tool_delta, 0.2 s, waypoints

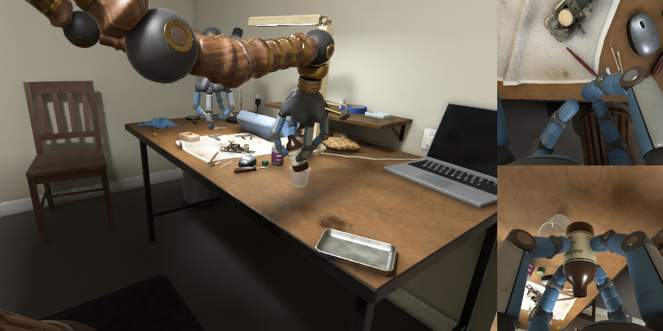R 140 267 882, -8 98 20, -98 -4 -17, 46, tips 0 -33 178, 32 0 179, 1 33 179, -33 0 179. L -125 251 1203, 0 100 0, 99 0 -15, 12, tips 0 16 163, 145 0 158, 0 -16 163, -42 0 187. Camera 398, 1 34 94, 100 -2 0

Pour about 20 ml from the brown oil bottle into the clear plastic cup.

R500491501512511491486t500511495i481501492m499482492r518502492 L500500500500500500501t500500500i501500500m500500500r515500496
